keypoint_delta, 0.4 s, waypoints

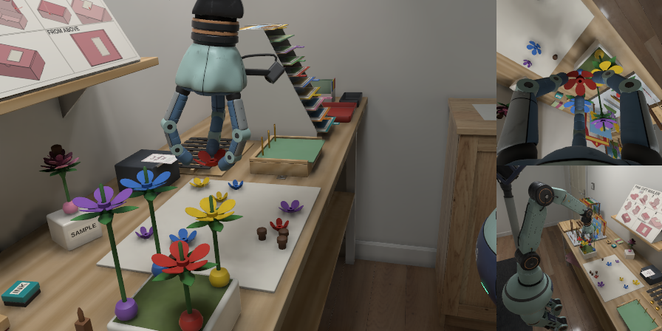R -71 202 583, -16 99 -1, -15 -3 -99, 42, tips 0 -28 146, 27 15 147, -25 15 146. Base. Camera 1236, -3 36 93, 100 7 0

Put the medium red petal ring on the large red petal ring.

R472501363486499488513499496t500501500i499500499m500500500
